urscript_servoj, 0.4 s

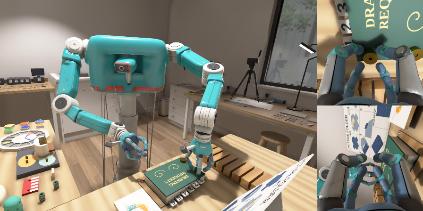R joints 29 12 -68 77 -73 -39 -31, 499 38 109, 88 48 -3, -33 55 -77, 20, tips 0 -17 123, 17 0 123, 0 17 123, -17 0 123. L joints 67 36 -85 57 87 -66 103, 549 254 57, -1 0 -100, -38 -92 0, 35, tips 0 24 123, 24 0 123, 0 -24 123, -24 0 123. Torso joints 557. Base. Camera 1086 -28 477, -94 20 -29, 19 98 5
servoj([0.4999, 0.2156, -1.1872, 1.3450, -1.2655, -0.6827, -0.5480]) # right
rq_move(214) # right
set_thumb([0.000, -0.017, 0.123]) # right
set_index([0.017, 0.000, 0.123]) # right
set_middle([0.000, 0.017, 0.123]) # right
set_ring([-0.017, 0.000, 0.123]) # right
servoj([1.1641, 0.6214, -1.4851, 1.0028, 1.5157, -1.1449, 1.7976]) # left
rq_move(185) # left
set_thumb([0.000, 0.024, 0.123]) # left
set_index([0.024, 0.000, 0.123]) # left
set_middle([0.000, -0.024, 0.123]) # left
set_ring([-0.024, 0.000, 0.123]) # left
set_torso([0.557])
set_base([0.000, 0.000, 0.0000])

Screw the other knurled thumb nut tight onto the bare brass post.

servoj([0.4999, 0.2146, -1.1876, 1.3436, -1.2664, -0.6829, -0.5473]) # right
rq_move(215) # right
set_middle([0.000, 0.016, 0.123]) # right
servoj([1.1566, 0.6226, -1.4731, 1.0036, 1.5065, -1.1473, 2.7275]) # left
rq_move(203) # left
set_thumb([0.000, 0.020, 0.123]) # left
set_index([0.019, 0.000, 0.122]) # left
set_middle([0.000, -0.019, 0.123]) # left
set_ring([-0.021, 0.000, 0.123]) # left
set_base([0.000, 0.000, 0.0004])
